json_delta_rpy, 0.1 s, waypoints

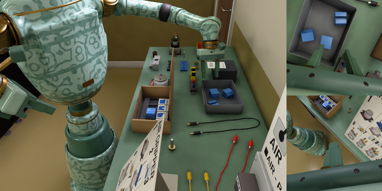R 452 -286 333, 0 62 -79, 100 0 0, 0. L 525 404 117, 23 -24 -94, -70 -71 2, 48. Base. Camera 906 -416 642, -58 57 -58, 74 67 -7

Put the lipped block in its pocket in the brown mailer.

{"right": {"position": {"x": 0.1, "y": 0.0, "z": 0.4}, "rotation": {"roll": 0.0, "pitch": -0.2, "yaw": -0.2}}, "left": {"position": {"x": 20.7, "y": 3.4, "z": -8.6}, "rotation": {"roll": 0.6, "pitch": -0.1, "yaw": -0.2}}, "base": {"forward": 0.1, "left": -0.2, "turn_left": 0.0}}
